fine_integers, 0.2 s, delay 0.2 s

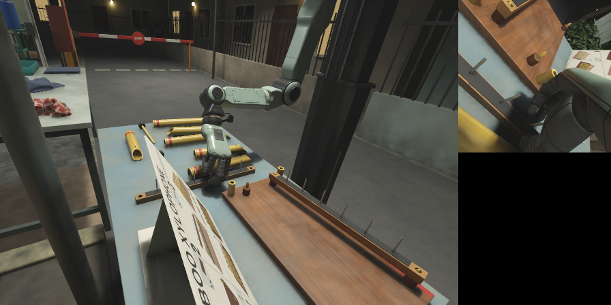R 502 257 39, 29 3 -95, -29 96 -5, 36, tips 20 29 149, 31 84 150, 8 84 150, -13 49 80. Base. Camera 618 862 463, -24 -85 -48, -97 23 9
50214,25725,3906,-4278,28082,-146,3615,1965,2853,14863,3062,8371,15029,823,8384,15017,-1343,4857,7979,0,0,0

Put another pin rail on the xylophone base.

50230,25738,2357,-4274,28055,-135,3666,1952,2837,14858,3059,8375,15027,821,8388,15014,-1344,4850,7916,-8,0,-1
